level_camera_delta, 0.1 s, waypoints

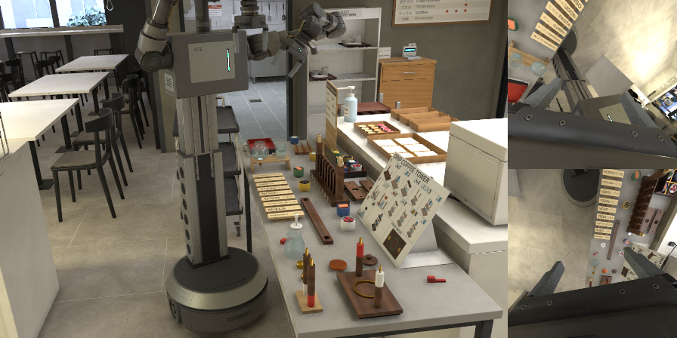R -17 180 1813, 0 100 0, 88 0 47, 110. L 116 293 2051, -59 80 -9, -64 -53 -56, 110. Base. Camera 855, -1 35 94, 100 3 0

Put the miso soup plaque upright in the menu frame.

L499501500500500500500 B500500622
